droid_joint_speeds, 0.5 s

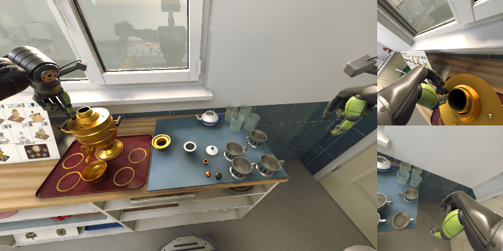R joints 125 93 -84 124 79 -105 52, 341 -441 303, -1 -1 -100, 88 -48 0, 38, tips 15 10 124, 15 84 125, 6 43 74, -10 40 66, -22 39 60. L joints 113 56 -102 89 66 -93 80, 551 407 244, -1 1 -100, -62 -78 0, 21, tips 15 -28 124, 24 -64 125, 6 -65 126, -10 -40 66, -21 -39 59. Torso joints 329. Base. Head -6 42. Camera 104 -9 544, 74 -7 -67, -10 -100 0

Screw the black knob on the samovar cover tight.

[0.00, 0.00, 0.00, 0.00, 0.00, 0.00, 0.00, 0.60, 0.000, 0.000, 0.000, 0.000, 0.000, 0.000, 0.000, 0.000, 0.000, 0.000, 0.000, 0.000, 0.000, 0.000, 0.000, -0.01, 0.30, 0.08, 0.07, 0.29, 0.62, -1.20, 0.97, 0.002, -0.021, -0.005, -0.002, 0.010, -0.004, 0.000, 0.011, -0.005, 0.000, 0.001, -0.005, 0.001, 0.000, -0.004, 0.000, 0.000, 0.000, 0.000, 0.00, 0.00]
